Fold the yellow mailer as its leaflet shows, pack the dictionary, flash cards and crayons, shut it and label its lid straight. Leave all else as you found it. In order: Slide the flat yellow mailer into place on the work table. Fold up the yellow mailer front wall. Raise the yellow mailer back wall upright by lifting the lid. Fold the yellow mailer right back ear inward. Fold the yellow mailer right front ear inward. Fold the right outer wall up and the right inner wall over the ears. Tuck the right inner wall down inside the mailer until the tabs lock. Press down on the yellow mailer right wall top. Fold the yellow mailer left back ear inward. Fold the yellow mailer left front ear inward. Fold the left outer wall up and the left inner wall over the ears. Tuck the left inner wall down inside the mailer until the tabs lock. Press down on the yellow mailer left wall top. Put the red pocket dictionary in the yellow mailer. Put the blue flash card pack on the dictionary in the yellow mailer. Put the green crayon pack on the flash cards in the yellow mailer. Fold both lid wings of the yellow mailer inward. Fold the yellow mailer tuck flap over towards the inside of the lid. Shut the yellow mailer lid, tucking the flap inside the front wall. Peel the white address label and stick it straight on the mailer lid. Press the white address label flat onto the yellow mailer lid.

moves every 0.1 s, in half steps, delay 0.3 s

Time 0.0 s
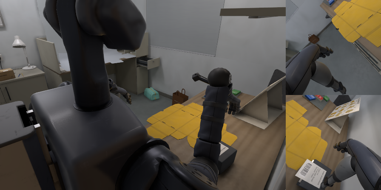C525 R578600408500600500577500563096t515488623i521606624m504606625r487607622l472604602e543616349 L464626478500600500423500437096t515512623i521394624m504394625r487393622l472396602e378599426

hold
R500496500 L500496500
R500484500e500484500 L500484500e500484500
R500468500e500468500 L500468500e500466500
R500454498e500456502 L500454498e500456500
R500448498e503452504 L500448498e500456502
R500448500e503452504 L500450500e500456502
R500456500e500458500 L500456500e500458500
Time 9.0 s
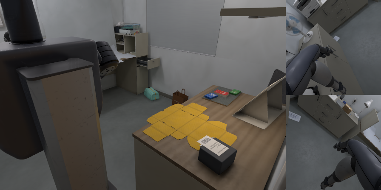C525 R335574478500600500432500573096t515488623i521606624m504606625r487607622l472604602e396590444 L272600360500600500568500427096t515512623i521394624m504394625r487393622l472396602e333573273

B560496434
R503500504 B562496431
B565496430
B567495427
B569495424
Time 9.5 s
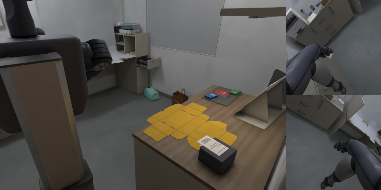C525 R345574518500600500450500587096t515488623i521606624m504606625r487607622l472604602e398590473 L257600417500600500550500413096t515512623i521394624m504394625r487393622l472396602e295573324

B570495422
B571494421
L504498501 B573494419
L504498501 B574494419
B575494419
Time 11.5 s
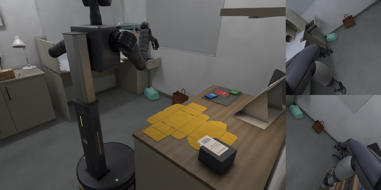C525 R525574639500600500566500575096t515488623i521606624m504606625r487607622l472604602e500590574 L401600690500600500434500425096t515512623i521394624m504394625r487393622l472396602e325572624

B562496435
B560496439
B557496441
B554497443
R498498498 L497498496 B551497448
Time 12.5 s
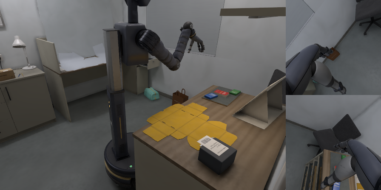C525 R614574613500600500594500534096t515488623i521606624m504606625r487607622l472604602e559590570 L530600717500600500406500466096t515512623i521394624m504394625r487393622l472396602e427573694

R496498499 B532499468
B528499472
B524500477
B521500481
B517500483
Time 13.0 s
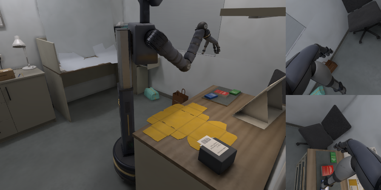C525 R635575598500600500598500521096t515488623i521606624m504606625r487607622l472604602e575590563 L566600713500600500402500479096t515512623i521394624m504394625r487393622l472396602e463573705

R496498501 L494498501 B513500486
B509500490
B505500493
R498498500
hold
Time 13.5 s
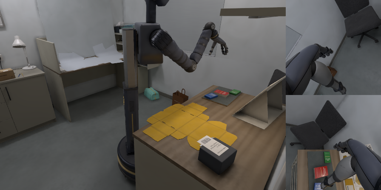C525 R643574593500600500599500516096t515488623i521606624m504606625r487607622l472604602e583590560 L580600711500600500401500484096t515512623i521394624m504394625r487393622l472396602e478573708

hold
hold
hold
hold
hold
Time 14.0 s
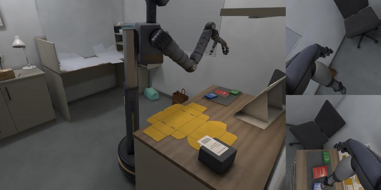C525 R643574593500600500599500516096t515488623i521606624m504606625r487607622l472604602e583590559 L580600711500600500401500484096t515512623i521394624m504394625r487393622l472396602e479573708

hold
B500500498
B500500490
B501500476
L502500498 B501500462
R503500493 B502500450
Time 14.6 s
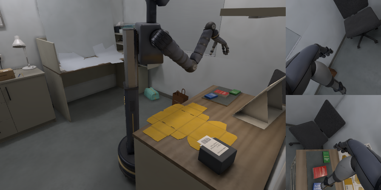C525 R643574592500600500599500515096t515488623i521606624m504606625r487607622l472604602e583590558 L581600710500600500401500485096t515512623i521394624m504394625r487393622l472396602e481573708

L503498495 B502500440
B502500432
R500500498 L502500498 B502500427
R498500498 B502500425
B502500425
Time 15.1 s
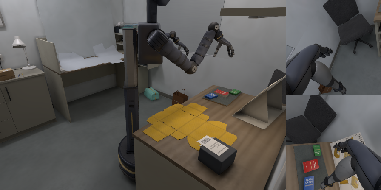C525 R644574563500600500600500495096t515488623i521606624m504606625r487607622l472604602e578590543 L606600691500600500400500505096t515512623i521394624m504394625r487393622l472396602e507573710

L500498498 B501500428
B501500434
B501500443
L498500502 B502500454
R501500504 B501500466
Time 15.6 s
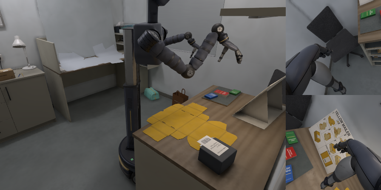C525 R635574524500600500595500469096t515488623i521606624m504606625r487607622l472604602e566590523 L634600658500600500405500531096t515512623i521394624m504394625r487393622l472396602e543573703

L499500504 B500500479
hold
R499498504 L497500505
hold
L500500500
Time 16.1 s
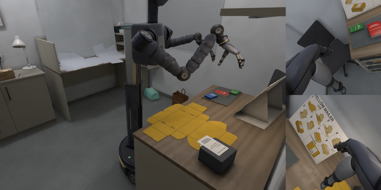C525 R629574510500600500591500458096t515488623i521606624m504606625r487607622l472604602e560590516 L642600643500600500409500542096t515512623i521394624m504394625r487393622l472396602e557573697

hold
hold
hold
hold
B499500498
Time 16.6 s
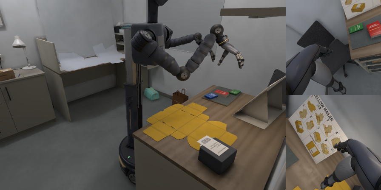C525 R629574511500600500591500458096t515488623i521606624m504606625r487607622l472604602e560590516 L642600644500600500409500541096t515512623i521394624m504394625r487393622l472396602e556573697

B492500488
B481500472
R494498499 L496498499 B470501454
R488494498 B461502440
L491494497 B456503432
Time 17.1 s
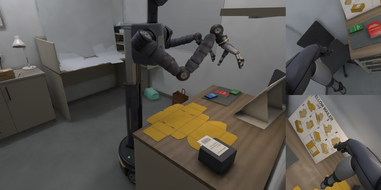C525 R627575509499600500590500457096t515488623i521606624m504606625r487607622l472604602e555590516 L642600642500600500410500543096t515512623i521394624m504394625r487393622l472396602e556573697

B454503430
L502500500 B455503433
B460503441
B468502453
B479501470
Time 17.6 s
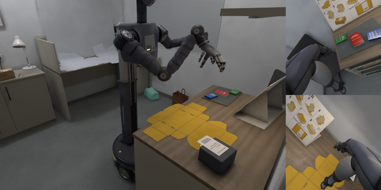C525 R587574494500600500578500438096t515488623i521606624m504606625r487607622l472604602e519590517 L632599620500600500422500562096t515512623i521394624m504394625r487393622l472396602e564573693

R506502499 L504502499 B490501488
R510504500 L506504501
hold
hold
L496498501
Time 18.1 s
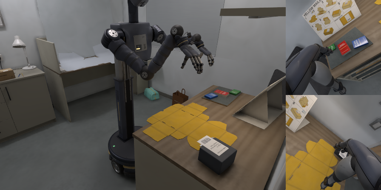C525 R565574490500600500570500428096t515488623i521606624m504606625r487607622l472604602e504590520 L625599609500600500430500572096t515512623i521394624m504394625r487393622l472396602e566573690

hold
hold
hold
hold
hold
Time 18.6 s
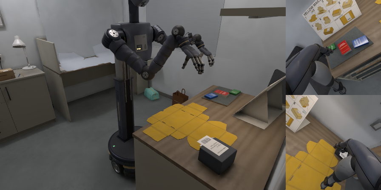C525 R566574490500600500570500429096t515488623i521606624m504606625r487607622l472604602e504590520 L626599610500600500430500571096t515512623i521394624m504394625r487393622l472396602e565573691

R488512490500500502500e485510484 L490508475502500500500 B500500500
R476528480499500504500e466518467 L479516447504500497500
R466546469497500505500e448526454 L473524421506502497500
R463552464497500507500e437528450 L469528410506502497500
R468546469e446520456 L473524425506502497500
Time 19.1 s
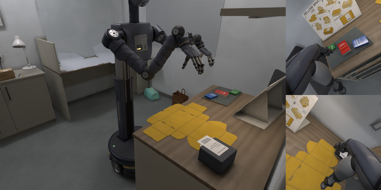C525 R565576489499600500570501429096t515488623i521606624m504606625r487607622l472604602e501592517 L625601607500600501430499571096t515512623i521394624m504394625r487393622l472396602e569571690

R476532478501500504500e460512470 L480516451e550444471
R481524485499500504500e468510477 L484514464502500498500e532486472
R482522487e468508479 L486512466e521532468
R479528481498502502500e461508474 L484516454502500500500e512578453
R469542471499502504500e443508463 L476524431506500499500e511614423
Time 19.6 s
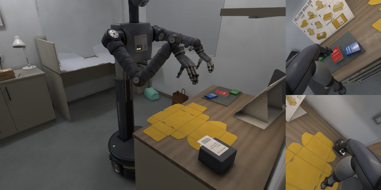C525 R557587481494600498570503429096t515488623i521606624m504606625r487607622l472604602e488597507 L618607589502600506431497572096t515512623i521394624m504394625r487393622l472396602e584556682

R461556460497500507500e428506455 L469530410508502497500
R456562457497500509500e427510464 L463532401507502495500
R455560459497500509500e436514480 L463532401507502495500
R455558461497502507500 L464530405506502497500
R457558461497502507500 L466530406506502497500
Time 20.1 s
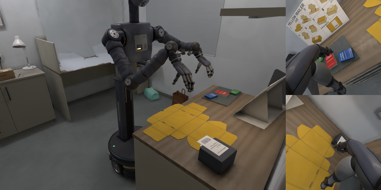C525 R549598474489599495569504428096t515488623i521606624m504606625r487607622l472604602e473599498 L612613572504599510431495572096t515512623i521394624m504394625r487393622l472396602e587582661

R457560461497500509500 L466532406507502495500
R455560461497500509500 L464532405507502495500
R455560459497500507500 L463532403506502497500
R457560459497500507500 L464532405506502497500
R457560461497502507500 L466534406508500497500
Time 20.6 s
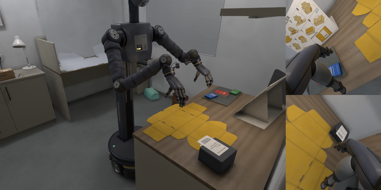C525 R537614463482598493568507427096t515488623i521606624m504606625r487607622l472604602e458603497 L603622546508598517432493573096t515512623i521394624m504394625r487393622l472396602e586596631

R458560465497502507500 L466536408508500497500
R464564469497500507500 L467540410506502497500
R474564478497500505500 L469544424503502495500
R487554492498500502500 L481550459e478504465
R496540501 L492548489e489506496
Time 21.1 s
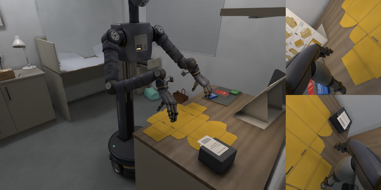C525 R525632452475596491567510427096t515488623i521606624m504606625r487607622l472604602e447605498 L593632518511596524433489573096t515512623i521394624m504394625r487393622l472396602e578599604

L498530502
R503504504
hold
L500500500
R498506500 L500506500
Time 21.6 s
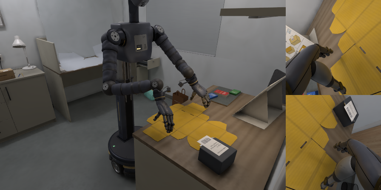C525 R523641451474596490567510427096t515488623i521606624m504606625r487607622l472604602e444607500 L591641513513596525433490573096t515512623i521394624m504394625r487393622l472396602e574600599

R500524502 L500524502
R500538502 L498540502
R500538502 L498538500
R500528502 L498528498
R500522500 L500522500
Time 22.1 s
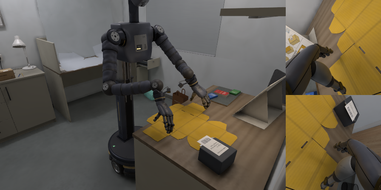C525 R523646451474596490567510427096t515488623i521606624m504606625r487607622l472604602e444608501 L590646513512596525433490573096t515512623i521394624m504394625r487393622l472396602e573601600

R500518500 L500518502
hold
hold
hold
R498502500 L500502500
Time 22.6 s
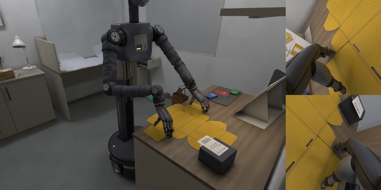C525 R523651451474596490567510427096t515488623i521606624m504606625r487607622l472604602e444609502 L590652513513596525433490573096t515512623i521394624m504394625r487393622l472396602e572602600

R498506500 L500504500
L500504500
hold
hold
R500502510 L492502503
R499502520 L487500508
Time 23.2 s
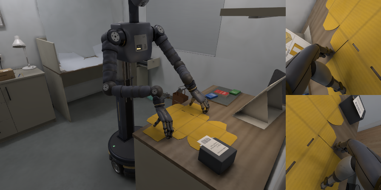C525 R523652451475596490567510427096t515488623i521606624m504606625r487607622l472604602e444609503 L590652513513596524433490573096t515512623i521394624m504394625r487393622l472396602e572602600

R500500526 L491500518502502502500
R503500532500502502500 L499500531
R506500548i501499501 L510502545500502500500
R511500563500504500500 L515502554500504500500
R512500571502504500500 L520500559i500501501
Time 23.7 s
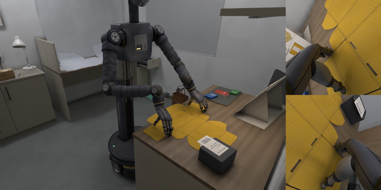C525 R523652456474596490567510426096t515488623i521607624m504607625r487607622l472604602e443610505 L589652517513596525434489574096t515512623i521393624m504394625r487393622l472396602e572603604

R510502573502504500500e504514526 L518500560500504502500
R510502569500504502500 L518502556500504500500
R509502563500504502500 L517500550502504500500e521490551
R508500549 L513500538
R506502534 L509502527i501500500
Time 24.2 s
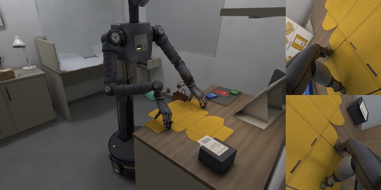C525 R525652476474596491564510423096t515488623i521605625m504606625r487607622l472604602e443614512 L593652533514596524436490577096t515512623i521395624m504394625r487393622l472396602e576604620

R503502516 L504502513i501499500
Ri501502500
hold
hold
R501478506500498498500i502501500 L499480496500508502500
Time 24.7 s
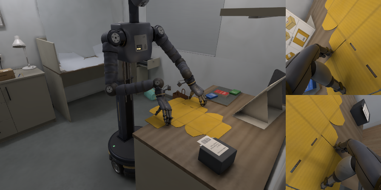C525 R526652482474596491563510423096t515488623i521605624m504606625r487607622l472604602e445616516 L595652538514596524437490577096t515512623i522394624m504394625r487393622l472396602e579602626

R499456516499496492500 L500462488499518504500
R494456550490484475500i501500500 L500468474497538509500
R488470587483474458500i499499500 L495488460498558511500i499500500
R484478610481468446500 L494498454496570513500
R485480614481466444500i499500500e369484552 L496500452494574515500
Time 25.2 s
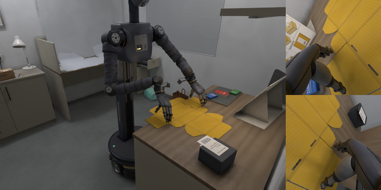C525 R527645487483598487567502426096t515488623i522607624m504606625r487607622l472604602e440616517 L595647535514597522449488585096t515512623i522394624m504394625r487393622l472396602e582600626

R486482612479466445500e377474555 L498500452494574515500
R490486609481466444500 L500502449496574515500
R500500599483468450500 L500502451496568515500
R511516587485472458500e456488613 L499500456494564513500
R518534570486476468500e487500618 L499500460494560513500
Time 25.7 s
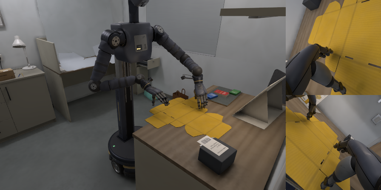C525 R525639518541587472574450455096t515488623i521606624m504606625r487607622l472604602e408612532 L594647521511599509521489597096t515512623i521394624m504394625r487393622l472396602e589592620

R525550555490480479500e513508577 L502500461496560513500
R532554535496484487500e527514506 L502502461496556511500
R534540507496490490500 L498508464495548509500
R530524485 L497516472497536507500
R518510487500498498500 L498522486499520504500
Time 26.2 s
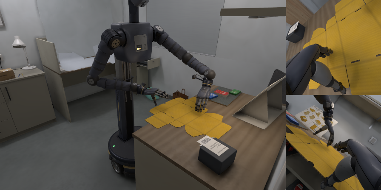C525 R532649532564572474567431474096t515488623i521606624m504606625r487607622l472604602e406613552 L594647510502600501569498573096t515512623i521394624m504394625r487393622l472396602e587587600

L500526498500508500500
L501530504
L500528502
L500524502
hold
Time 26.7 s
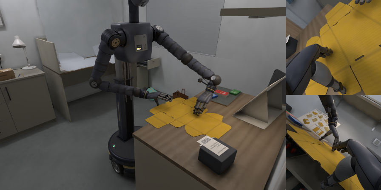C525 R535651531566571475566429475096t515488623i521606624m504606625r487607622l472604602e410615547 L593652507499600499578501563096t515512623i521394624m504394625r487393622l472396602e582584588

hold
Lm499499502
hold
Lm498499502
R503502495
hold
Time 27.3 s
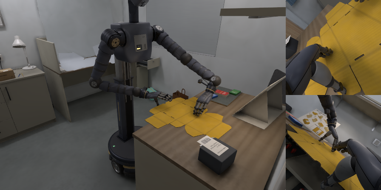C525 R535651531566571475566429475096t515488623i521606624m504606625r487607622l472604602e410615547 L593653507499600497578503563096t515513623i521394624m505394625r487393622l472396602e582585587

Lt500498501
hold
Lm498498502
hold
R505492493
R510476486 Lm497498501
R511462484
R512452486502498502500
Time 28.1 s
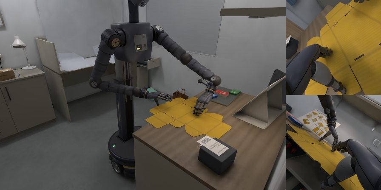C525 R536650530566571475566429475096t515488623i521606624m504606625r487607622l472604602e410615547 L593652507498600497578503563096t515512623i521394624m505394626r487393622l472396602e582585587

R516438485503496504500e502500427 Lt500499500
R523424478503494508500t499503501 Lm498498500
R528420471504490513500t499505502
R535418466505488515500t499507502
R542420459505488517500t498508503
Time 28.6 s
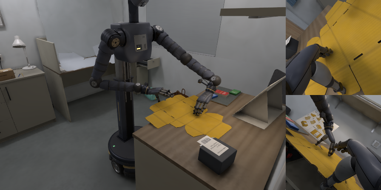C525 R538638528565572477568431475096t516484622i521606624m504606625r487607622l472604602e411615537 L593652507499600497578503563096t514512623i521394624m503394626r487393622l472396602e582585587

R550426449505488519500t498508503 Lm499498501
R555432442503490520500t498507502
R558438437503490518500t498508502e586444394
R556450438505492515500 Lm500498501
R548464447504494512500t500507502 Lt501498501
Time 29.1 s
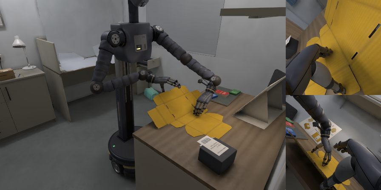C525 R547616519555582486580443480096t515485622i521606624m504606625r487607622l472604602e429607502 L593653507499600497578503563096t515512623i521394624m503393625r487393622l472396602e582585587

R532478464501496508500
R515490481t500503501 Lt500497501m499499501
R505498491t500501500
Rt499499500 Lt500497500
Rt499498499
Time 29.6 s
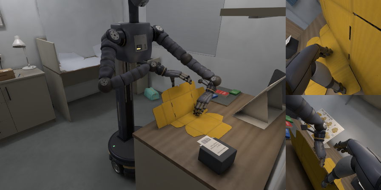C525 R558606508546588491587453484096t515492624i521606624m504606625r487607622l472604602e442597488 L593653507499600497578503563096t515512623i521394624m504393625r487393622l472396602e582585587

Rt498498499
Rt498498499 Lt500497501m500500501
R503504493t498498499 L498522502t501496501
Rt498498499
hold
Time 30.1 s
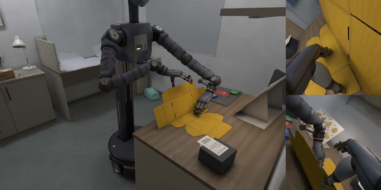C525 R558606508546588491587453484096t515491623i521606624m504606625r487607622l472604602e442597488 L593653507499600497578503563096t515511623i521394624m504392625r487393622l472396602e582585587

Rt498499500 Lm500501502
Lt500497500
Rt499500500
R496508501500502500500
R484520513499506496500t500502500 Lt500497501m499502501
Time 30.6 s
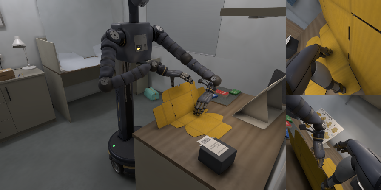C525 R558606507546588491587453483096t514486622i521606624m504606625r487607622l472604602e442597488 L593653507499600497578502563096t516510623i521394624m504392625r487393622l472396602e582585587

R468536530499510492500 Lm499502501
R457550544498514488500t500502500
R450562551496516487500t500502500
R449570549493518481500t500503501e419550611
R452576542492520477500t500503501e416542626
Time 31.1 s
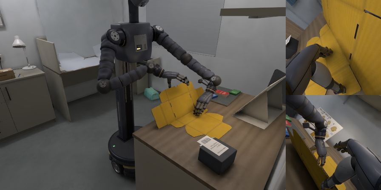C525 R552612513550585487583448478096t515488622i521606624m504606625r487607622l472604602e434605498 L593653506499600497578503563096t516511623i521394624m504393625r487393622l472396602e582585587

R457578536492518477500t500504501e424532637
R464578528490516477500t500502501e438522652 L501516504
R475578520489514482500t500498500e461510630 L501492504
R482580515489512484500t500496500e485504580 L497466509
R487576508489510484500e502504526 L486446527t499502500
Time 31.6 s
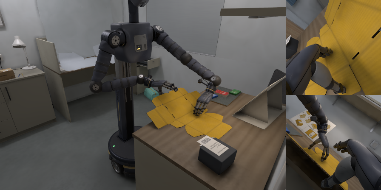C525 R540631524563573472566431469096t515492623i521606624m504606625r487607622l472604602e414615532 L593652507499600498578502563096t515510623i521394624m504393625r487393622l472396602e582585587

R488572510491510483500t500498500e515506495 L475448555t499504500m501499499
R491560508491508485500e524506486 L462472577t500504499
R495546507494506487500 L461500580
R498526502497504492500 L473532555
L488552524
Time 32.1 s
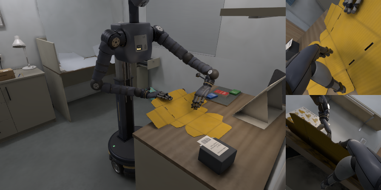C525 R536652527570559459551419470096t515488623i521606624m504606625r487607622l472604602e414616541 L587643519501600500578500563096t515512623i521394624m504394626r487393622l472396602e589587605

L495552507
L498542500
R498500500 L500534500
L500532502
L501532504m498500501
